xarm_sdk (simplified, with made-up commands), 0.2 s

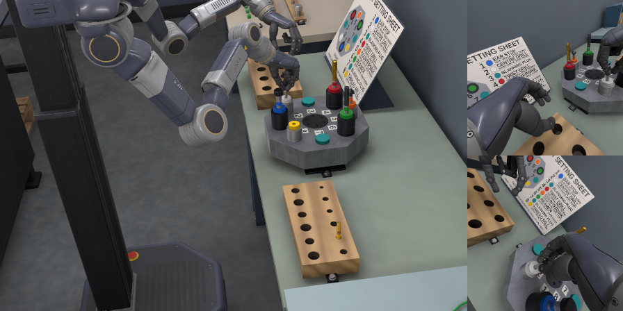R 503 78 949, 5 2 -100, 90 43 5, 0, tips 14 43 124, 24 56 125, 6 52 125, -10 40 63, -22 40 56. L 541 289 952, -1 -48 -88, -90 39 -21, 30, tips 15 -25 124, 24 -69 125, 6 -69 125, -10 -40 66, -22 -39 60. Base. Camera 302 -1462 1820, 2 81 -58, 99 -8 -9
right.set_servo_cartesian([503.2, 78.3, 948.9, 177.2, 0.1, 115.2])
right.set_gripper_position(0)
right.move_thumb(14.2, 42.8, 124.4)
right.move_index(24.5, 55.8, 125.3)
right.move_middle(6.0, 51.7, 125.4)
right.move_ring(-9.6, 40.3, 62.7)
right.move_little(-21.6, 40.1, 56.5)
left.set_servo_cartesian([541.2, 289.3, 952.1, -166.8, -25.7, -119.1])
left.set_gripper_position(264)
left.move_thumb(14.9, -24.5, 124.1)
left.move_index(23.9, -69.2, 125.2)
left.move_middle(5.9, -69.5, 125.1)
left.move_ring(-9.9, -39.9, 66.0)
left.move_little(-21.7, -38.9, 59.5)
base.move(0.0, 0.0, 0.0)

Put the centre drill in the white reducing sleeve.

right.set_servo_cartesian([502.8, 77.1, 935.4, 177.1, 0.1, 115.2])
right.set_gripper_position(1)
right.move_thumb(14.9, 46.0, 122.7)
right.move_index(23.8, 53.3, 124.5)
right.move_middle(6.0, 50.9, 125.1)
right.move_ring(-9.7, 40.3, 62.6)
right.move_little(-21.4, 40.1, 56.4)
left.set_servo_cartesian([541.1, 289.1, 952.2, -166.8, -25.7, -119.1])
left.move_thumb(14.7, -23.8, 124.3)
left.move_index(23.8, -69.9, 125.3)
left.move_middle(5.9, -69.7, 125.3)
left.move_ring(-9.9, -39.9, 65.6)
left.move_little(-21.5, -38.8, 59.5)
base.move(0.1, 0.0, 0.0)
